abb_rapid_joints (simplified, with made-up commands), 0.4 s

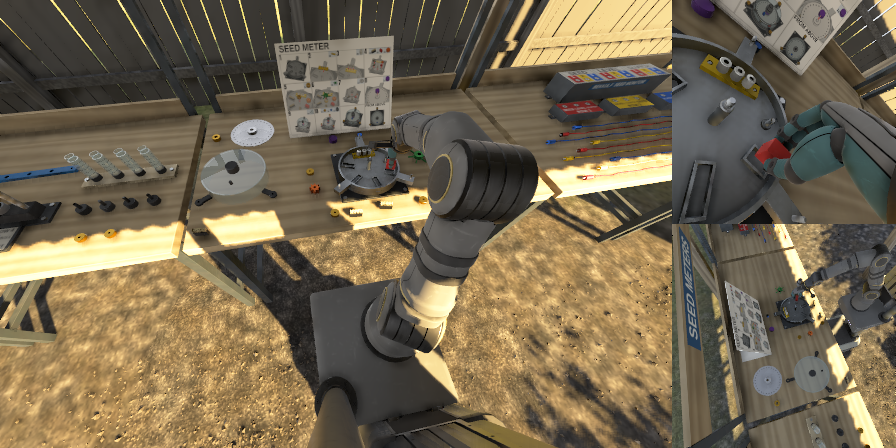R joints 30 16 18 105 -23 27 25, 526 -129 70, -5 -1 -100, 92 -39 -5, 13, tips 13 27 105, 19 53 105, 6 52 105. Torso joints 479. Base. Head -10 58. Camera 7 147 586, 52 -9 -85, -17 -98 0
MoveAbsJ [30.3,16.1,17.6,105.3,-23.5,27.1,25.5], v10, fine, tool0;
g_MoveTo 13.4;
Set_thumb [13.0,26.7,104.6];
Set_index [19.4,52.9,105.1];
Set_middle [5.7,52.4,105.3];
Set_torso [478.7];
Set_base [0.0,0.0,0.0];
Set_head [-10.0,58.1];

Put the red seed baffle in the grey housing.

MoveAbsJ [25.7,22.9,16.1,96.1,-27.4,39.8,26.8], v100, fine, tool0;
g_MoveTo 0.4;
Set_thumb [14.1,39.8,100.6];
Set_index [18.8,47.2,103.4];
Set_middle [5.2,46.5,102.7];
Set_base [0.1,0.1,0.0];
